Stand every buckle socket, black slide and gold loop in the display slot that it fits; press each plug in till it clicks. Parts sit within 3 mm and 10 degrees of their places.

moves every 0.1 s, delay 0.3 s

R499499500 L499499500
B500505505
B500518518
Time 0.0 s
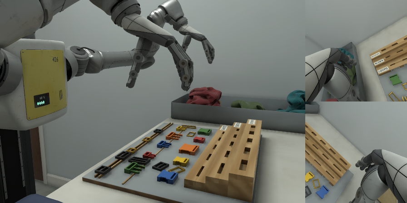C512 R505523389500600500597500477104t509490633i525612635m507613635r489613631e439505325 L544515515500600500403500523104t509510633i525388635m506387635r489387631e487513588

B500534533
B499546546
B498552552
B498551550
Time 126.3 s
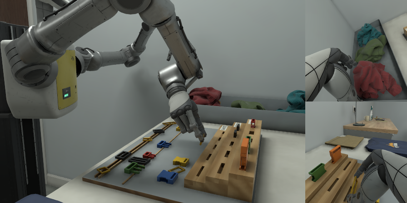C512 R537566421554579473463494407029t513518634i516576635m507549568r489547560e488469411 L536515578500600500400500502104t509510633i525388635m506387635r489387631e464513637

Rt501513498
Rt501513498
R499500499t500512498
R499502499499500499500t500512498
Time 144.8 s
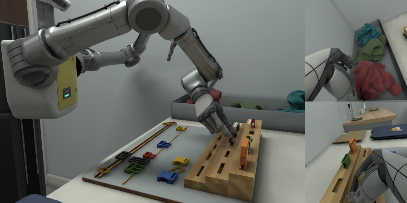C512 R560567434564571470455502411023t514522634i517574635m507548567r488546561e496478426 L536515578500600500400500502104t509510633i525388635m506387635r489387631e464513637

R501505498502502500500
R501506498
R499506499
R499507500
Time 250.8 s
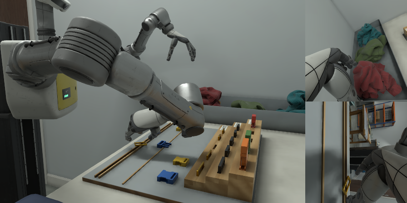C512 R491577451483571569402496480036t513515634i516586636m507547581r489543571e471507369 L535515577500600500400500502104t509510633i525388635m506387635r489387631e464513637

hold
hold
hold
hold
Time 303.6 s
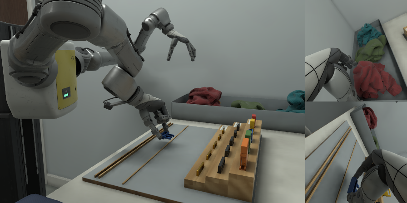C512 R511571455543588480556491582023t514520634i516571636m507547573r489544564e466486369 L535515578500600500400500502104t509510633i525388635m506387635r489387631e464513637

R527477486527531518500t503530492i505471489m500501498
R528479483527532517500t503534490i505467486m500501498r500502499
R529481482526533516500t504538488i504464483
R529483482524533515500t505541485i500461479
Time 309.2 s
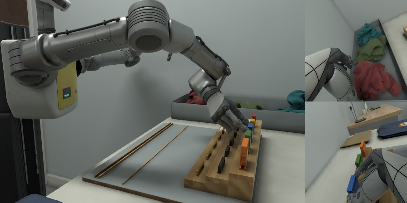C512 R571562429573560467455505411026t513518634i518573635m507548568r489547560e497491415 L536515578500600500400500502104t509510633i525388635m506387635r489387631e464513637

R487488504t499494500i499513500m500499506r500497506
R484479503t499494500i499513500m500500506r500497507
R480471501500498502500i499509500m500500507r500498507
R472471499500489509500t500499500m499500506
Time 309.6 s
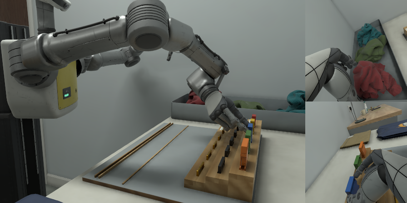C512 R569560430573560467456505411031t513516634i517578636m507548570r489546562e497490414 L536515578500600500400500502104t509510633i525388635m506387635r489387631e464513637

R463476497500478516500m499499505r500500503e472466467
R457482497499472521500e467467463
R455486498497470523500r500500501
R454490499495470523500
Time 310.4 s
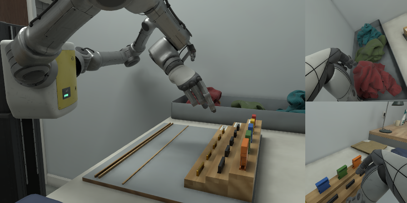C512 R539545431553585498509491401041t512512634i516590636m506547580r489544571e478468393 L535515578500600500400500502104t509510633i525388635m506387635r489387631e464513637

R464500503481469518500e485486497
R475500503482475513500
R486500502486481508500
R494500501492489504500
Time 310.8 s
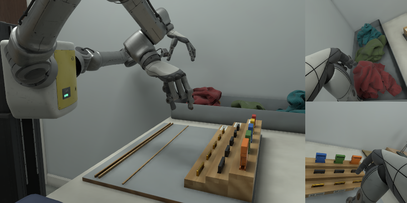C512 R521545432528596495556480420041t512512634i516590636m506547580r489544571e467462384 L535515577500600500400500502104t509510633i525388635m506387635r489387631e464513637

hold
hold
hold
hold
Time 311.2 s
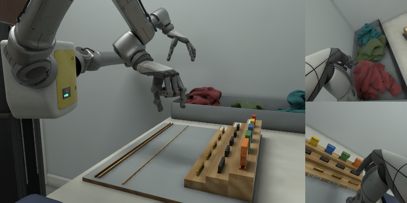C512 R515545432521596483575474440041t512512634i516590636m506547580r489544571e464458385 L536515578500600500400500502104t509510633i525388635m506387635r489387631e464513637

hold
hold
hold
hold
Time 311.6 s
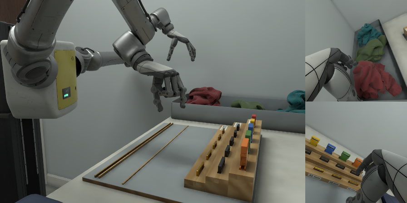C512 R515545432521596483575474439041t512512634i516590636m506547580r489544571e464458385 L536515578500600500400500502104t509510633i525388635m506387635r489387631e464513637

hold
hold
hold
hold
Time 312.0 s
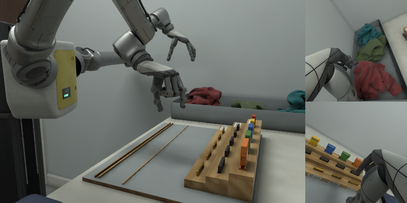C512 R515545432521596484575474439041t512512634i516590636m506547580r489544571e464458385 L536515578500600500400500502104t509510633i525388635m506387635r489387631e464513637

done
